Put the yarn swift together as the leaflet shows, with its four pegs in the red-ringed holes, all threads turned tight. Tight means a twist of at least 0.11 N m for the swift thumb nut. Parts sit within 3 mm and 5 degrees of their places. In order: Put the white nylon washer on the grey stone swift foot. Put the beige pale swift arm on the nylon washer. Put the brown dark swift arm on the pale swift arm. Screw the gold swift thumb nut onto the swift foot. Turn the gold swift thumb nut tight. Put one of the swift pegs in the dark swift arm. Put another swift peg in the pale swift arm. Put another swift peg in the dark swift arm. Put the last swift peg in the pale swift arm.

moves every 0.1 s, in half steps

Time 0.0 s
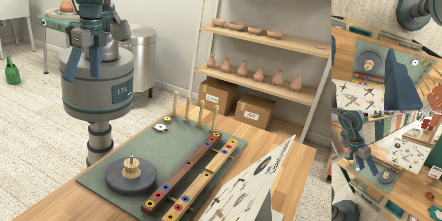C529 R448595466500600500555500583090e438474543

R500498504
B500495500
B499483500
B497467500
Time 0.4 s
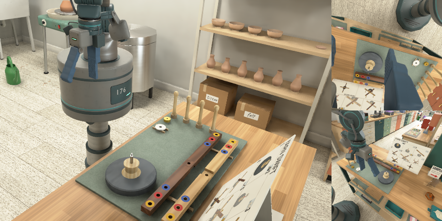C529 R446595464500600499555501583090e437474541

B496454500
B496447500
B496446500
B496452500
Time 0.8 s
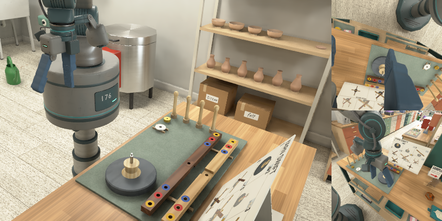C529 R431596445500600500555500583090e424474524

B497464500
B499481500
hold
hold
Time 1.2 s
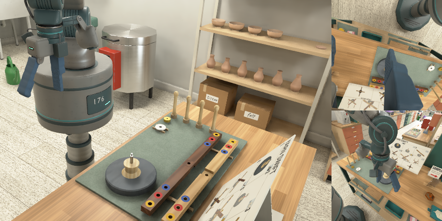C529 R428595440500600500555500583090e418474517

hold
hold
hold
hold
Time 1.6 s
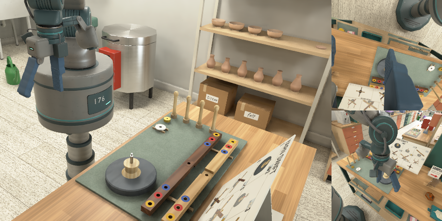C529 R427596440500600500555500583090e418474516

R500496504
hold
hold
R502500504500500500466
R517510517
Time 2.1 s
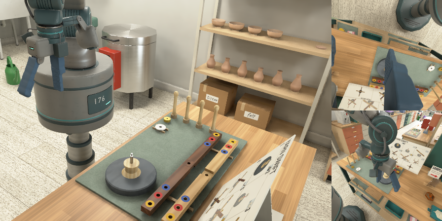C529 R427596440500600500555500583090e418474516

R536520533
R556532548502500498500
R570542558
R575548562504500496500
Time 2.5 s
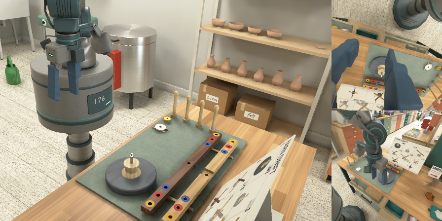C529 R438602449500600501555499583056e421474517

R577548564
R575548564504498496500
R575548566504498494500
R575548564504500494500
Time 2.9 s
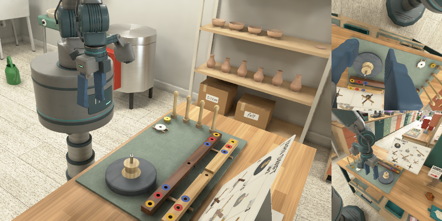C529 R454613462502600504555496584056e428475515

R577546564504500494500
R577546564504500494500
R577546564504500494500
R577548564504500494500
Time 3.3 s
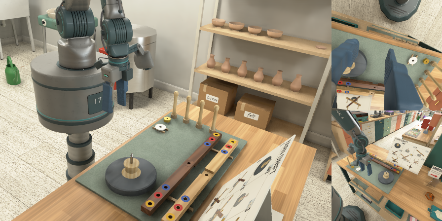C529 R471624475504600506555492583056e439479513

R577548564504500494500
R575546564504500496500
R575546564504500496500
R577546562504498494500
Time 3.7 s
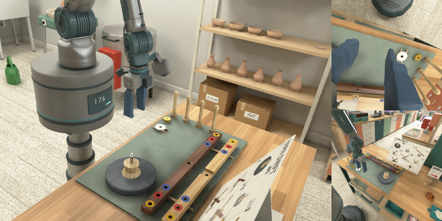C529 R487634488505599509555489583056e453484511

R577546562504498494500
R577546562504500494500
R574544560
R559536547502500496500
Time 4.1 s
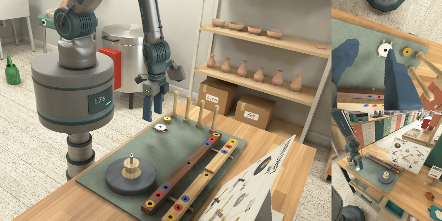C529 R503645501507599511554487583056e468492513

R542524533502500496500
R523512518502500496500
hold
hold
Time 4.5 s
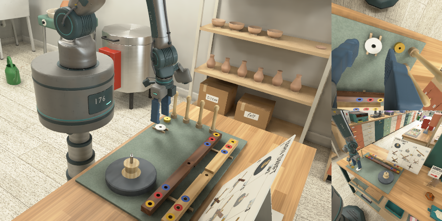C529 R509649506508599512554485583056e474495515

hold
hold
hold
R498496500
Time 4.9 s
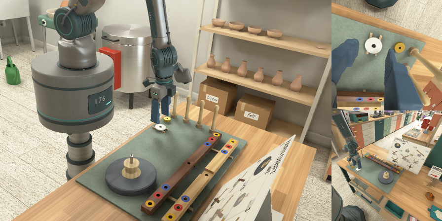C529 R509648506509599513554485583056e474495515

hold
hold
hold
R498514498
R500532496
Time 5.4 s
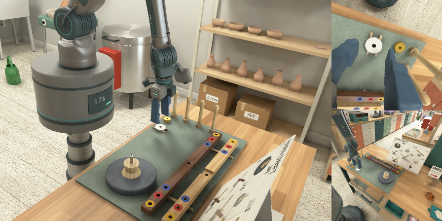C529 R509649506509599513554485583056e474496514

R500544498
R500544500
R496534500
R496522498
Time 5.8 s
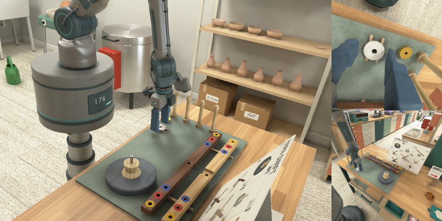C529 R509659505508599513554485583056e480503511

R496510498
hold
hold
hold
hold
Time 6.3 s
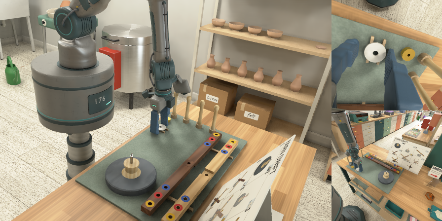C529 R509660505509599513554485583056e481504510

R498498500500500500478
hold
hold
hold
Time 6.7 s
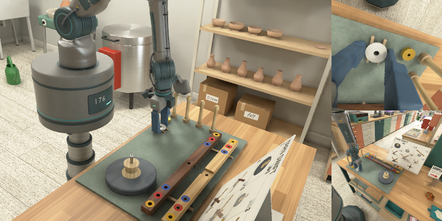C529 R509660504509599513554485583043e481504510

R496486500
R496466498
R489448481500494498500
R479440456500482500500
